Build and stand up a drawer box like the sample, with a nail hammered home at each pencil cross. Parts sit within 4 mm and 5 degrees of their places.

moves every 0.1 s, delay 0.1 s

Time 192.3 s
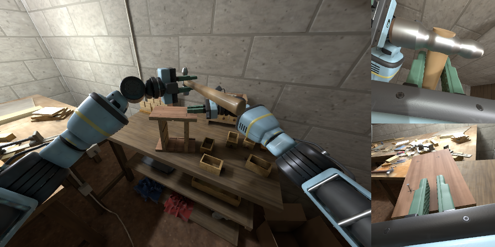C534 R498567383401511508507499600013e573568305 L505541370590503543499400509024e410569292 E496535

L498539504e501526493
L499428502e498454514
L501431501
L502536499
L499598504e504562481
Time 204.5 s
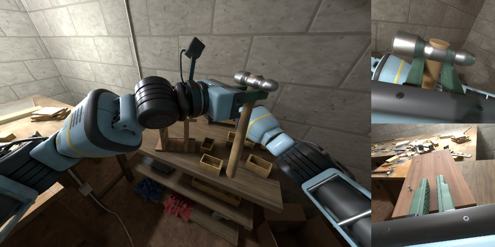C534 R498567382401511507507499600013e573568305 L535525321596500529529489405025e414558295 E496535

L488506522484498494500
L487506522483499494500
L486505523483499494500
L487506523482498494500
L487506524482498494500
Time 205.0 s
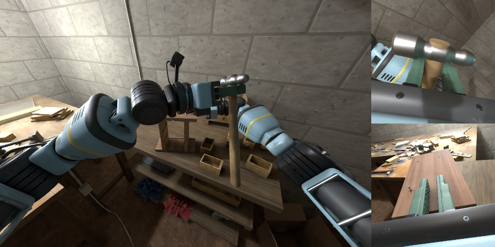C534 R498567382401511507507499600013e573568305 L527529333594499533528453417025e410562293 E496535

L487506523483498493500
L486506524483498493500
L487506523482498494500
L487506523482499494500
L487506523482499494500
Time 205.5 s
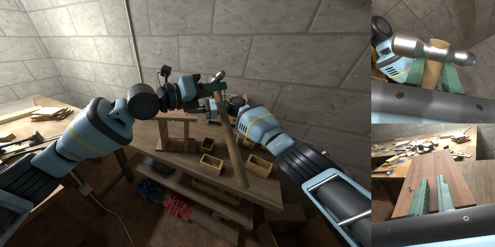C534 R498567382401511507507499600013e573568305 L521531344593499536524428435025e409566292 E496535

L487506523483498494500
L487506523483498494500
L487506523483498493500
L487506523482498493500
L487507523482498494500
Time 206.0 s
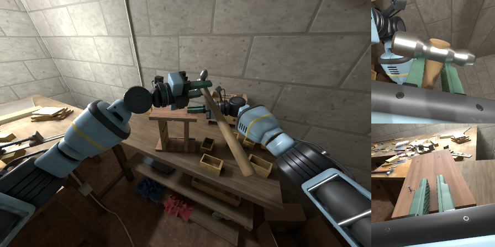C534 R498567382401511508507499600013e573568305 L514535355592500539515408464025e409568291 E496535

L487506523482498494500
L487507522483498494500
L487506523483498494500
L487507522483499494500
L488507521484499494500
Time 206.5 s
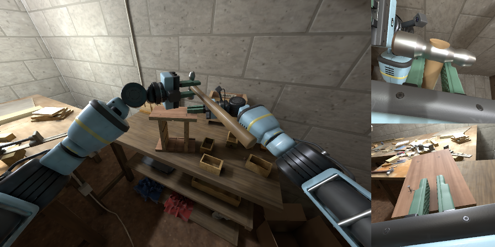C534 R498567382401511508507499600013e573568305 L506538366591503542505400496025e411569291 E496535

L490512518487498495500
L493517513490499496500
L496519508494499498500
L498517504
L500511502500500500500
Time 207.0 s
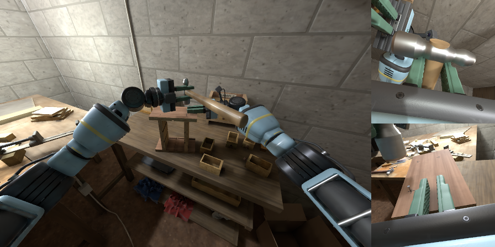C534 R498567382401511507507499600013e573568305 L503547372590504543499401511025e412573291 E496535

hold
hold
hold
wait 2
L501465498500500498500e496478506
L502445495500499497500
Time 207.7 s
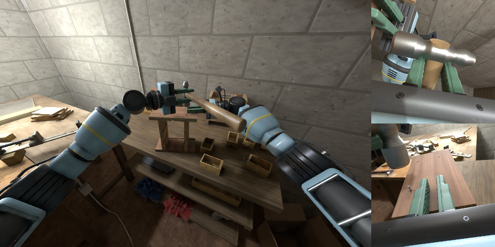C534 R498567382401511507507499600013e573568305 L503547372590504543499401511025e412571291 E496534

L501508496
L500599502e504563479
L499562504e502539488
L500443502e498464512
L501427501e496449517
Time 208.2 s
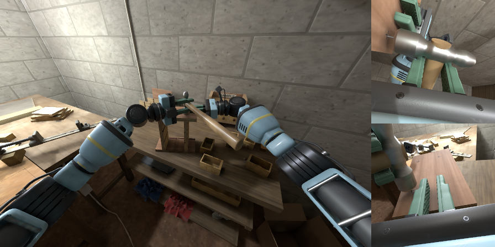C534 R498567382401511507507499600013e574568304 L504553370590501544496401510025e411573290 E496535

L501521499e500512495
L500594503e504558481
L498518504e501512497
L500415501e498446518
L501455500e497470510
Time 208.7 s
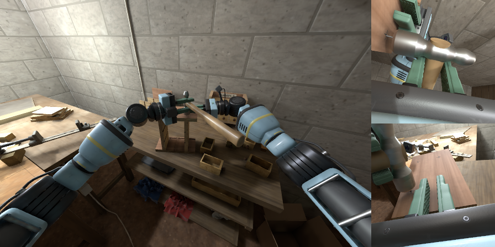C534 R498567382401511507507499600013e574567304 L503547370590501544496401510025e411570291 E496535

L501569501e503541485
L499579505e503549484
L499468502e499480507
L501419500e495444518
L501495499e498495501
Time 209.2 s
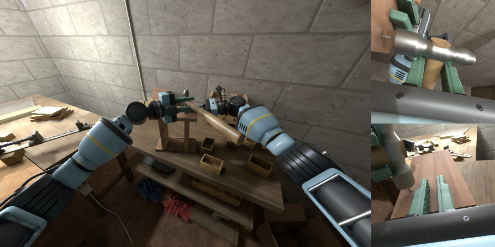C534 R498567382401511508507499600013e574567304 L504541370590500544496401510025e411568291 E496535

L500595503e504557481
L498543505e502527492
L500423502e498452516
L501440500e496459513
L501548499e501528490
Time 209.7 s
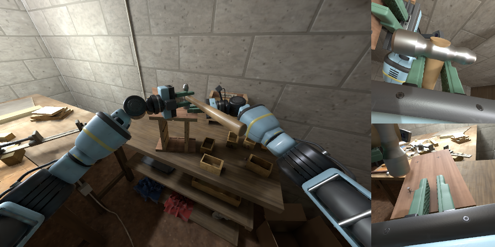C534 R498567382401511508507499600013e573567304 L504535370590500544496401509025e411567291 E496535

L499590504e504556482
L499493504e500496502
L501415501e497443518
L501474499e498483505
L500586502e504552482
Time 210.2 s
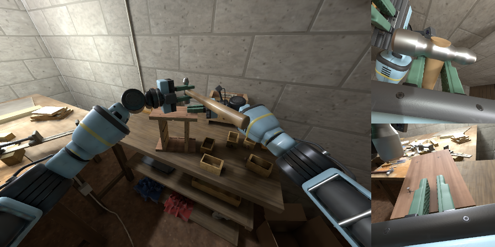C534 R498567383401511508507499600013e573568305 L504535370590501544497400509025e410569291 E496535

L498564505e502540488
L499444502e498465512
L501426500e495448517
L502520499e500511496
L500598504e505561480
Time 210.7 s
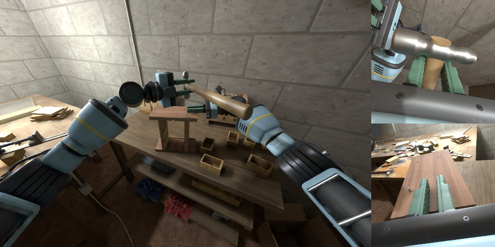C534 R498567383401511508507499600013e573568305 L504538370590502544498401510025e410572291 E496535

L498547504e503530490
L500470501e497480507
L501466501e496475509
L501485500
L499500502
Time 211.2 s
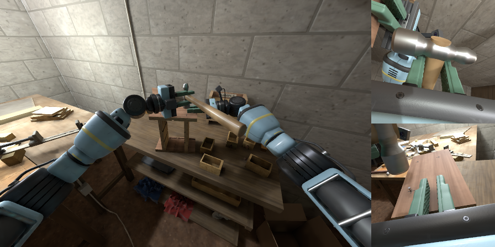C534 R498567382401511508507499600013e573568305 L504548370590502544497401511025e410575290 E496535

hold
L500492502500500499500
L500462501500500498500
L500452500501501497500
L500518501e501515495
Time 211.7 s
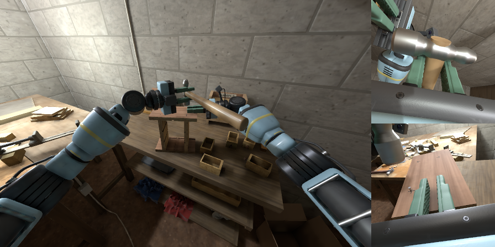C534 R498567382401511508507499600013e573568304 L503538370590499544495401510025e411568292 E496535

L500600504499500499500e505562478
L499559504e502536487
L500445501e496465511
L500422501e493447517
L501508499e499504498
